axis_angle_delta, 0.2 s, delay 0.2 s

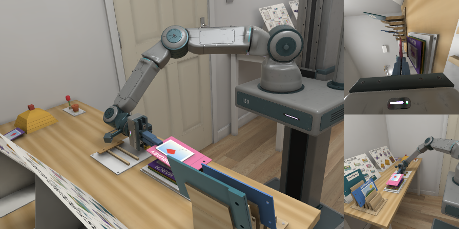R 585 -34 75, -18 98 -13, 2 -13 -99, 2. Base. Camera 939 646 515, -47 -78 -41, -83 55 -9

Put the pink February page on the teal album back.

position: -0.1 0.1 -1.0; rotation: -0.95 -0.24 -0.19 2.6; gripper: 0.0
